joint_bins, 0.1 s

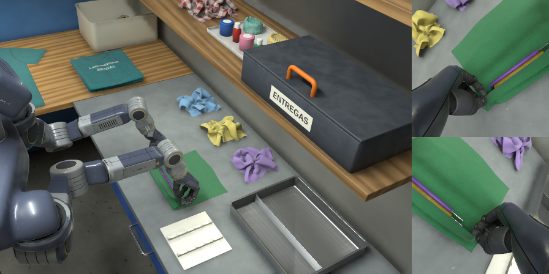R joints -65 72 83 62 -70 -69 -2, 524 80 32, -31 -3 -95, 94 10 -32, 0, tips 14 49 121, 25 52 125, 3 55 126, -12 48 122, -28 50 109. L joints 54 50 -63 85 42 -88 11, 515 299 35, -31 1 -95, -95 5 31, 0, tips 16 -46 124, 21 -59 125, 3 -47 125, -13 -48 122, -27 -51 109. Torso joints 549. Base. Camera 99 -885 1126, 37 69 -62, 89 -44 4

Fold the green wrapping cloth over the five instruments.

128 128 128 128 128 128 128 0 128 128 128 128 128 128 128 128 128 128 128 128 128 128 128 128 128 128 128 128 128 128 0 128 128 128 128 128 128 128 128 128 128 128 128 128 128 128 128 128 128 128
